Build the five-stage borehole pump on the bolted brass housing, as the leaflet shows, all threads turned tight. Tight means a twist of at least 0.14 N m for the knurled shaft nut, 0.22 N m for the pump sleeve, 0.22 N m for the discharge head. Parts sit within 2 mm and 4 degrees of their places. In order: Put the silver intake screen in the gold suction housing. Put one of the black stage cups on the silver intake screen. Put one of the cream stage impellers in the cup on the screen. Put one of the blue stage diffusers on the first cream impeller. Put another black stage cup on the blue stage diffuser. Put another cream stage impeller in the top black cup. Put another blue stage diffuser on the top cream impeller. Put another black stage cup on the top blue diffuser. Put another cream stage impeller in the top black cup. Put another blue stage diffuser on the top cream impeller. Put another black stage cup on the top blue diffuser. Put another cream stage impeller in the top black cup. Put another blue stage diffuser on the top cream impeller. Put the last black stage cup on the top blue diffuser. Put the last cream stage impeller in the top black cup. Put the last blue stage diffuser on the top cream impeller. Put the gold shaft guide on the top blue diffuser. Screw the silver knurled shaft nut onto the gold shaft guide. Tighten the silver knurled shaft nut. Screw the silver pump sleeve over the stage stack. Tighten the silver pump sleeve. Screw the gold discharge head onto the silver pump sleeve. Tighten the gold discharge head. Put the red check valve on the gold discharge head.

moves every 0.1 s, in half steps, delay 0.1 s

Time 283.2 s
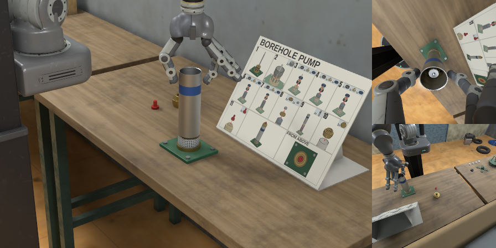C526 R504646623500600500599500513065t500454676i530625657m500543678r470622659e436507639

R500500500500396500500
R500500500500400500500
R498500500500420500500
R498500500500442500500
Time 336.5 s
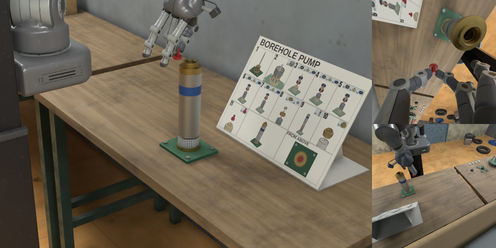C526 R496632646483598513441500419005t500484675i530595676m500512678r470595676e425535683

R531458417
R526470424
R518482443
R511492464
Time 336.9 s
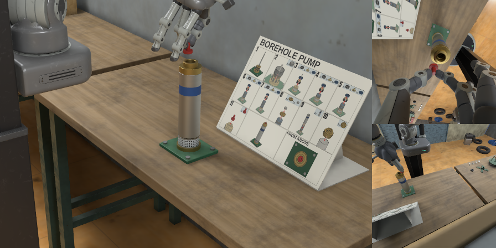C526 R503623628483598513441500419005t500484675i530595676m500512678r470595676e436527673

R505498479
hold
hold
hold
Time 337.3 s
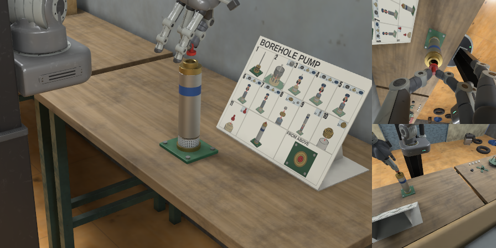C526 R504622623483598513441500419005t500484675i530595676m500512678r470595676e440526670

hold
hold
R502508500498500500500
R502516502496500503500
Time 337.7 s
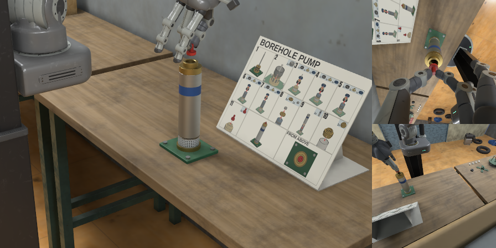C526 R504622623483598512441500419005t500484675i530595676m500512678r470595676e439526670

R502518502497500505500
R500518502496500503500
R500516500
R500514500
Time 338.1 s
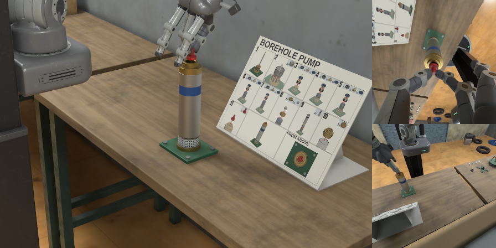C526 R505625623481598510441497419005t500484675i530595676m500512678r470595676e442529672

R500512500
R500510500
R502510500
hold
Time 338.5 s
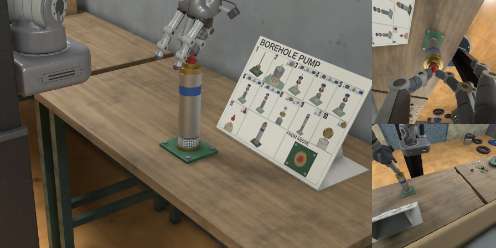C526 R504627623481598510441497419005t500485675i530595676m500513678r470595676e442530673

hold
hold
hold
R502508498502500500500t500511496m500481492
R502506498502500498500t500499500m500499500
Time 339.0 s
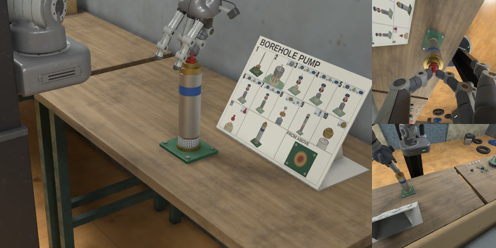C526 R504627623481598510441497419005t500485675i530595676m500513678r470595676e442530673

R502502500501500494500t500498500m500501500
R498498502496500488500t500497500m500502500
R496488503489500481500t500497500m500502500
R494482503485500478500t500497500i500502499m500503500r500502499
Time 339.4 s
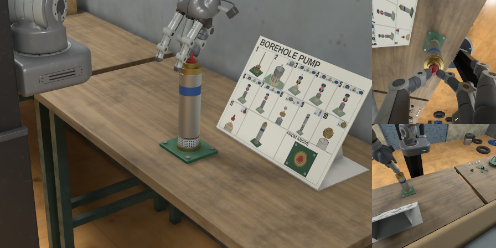C526 R504627623486599509441499419010t500482675i530595676m500516678r470595676e440530674

R494482503487500482500t500499500m500503499
R496488503492500487500t500499500i500513494r500513493
R500496500495500495500i500516491r500520489
Rt500499500i500520488m500501500r500520488
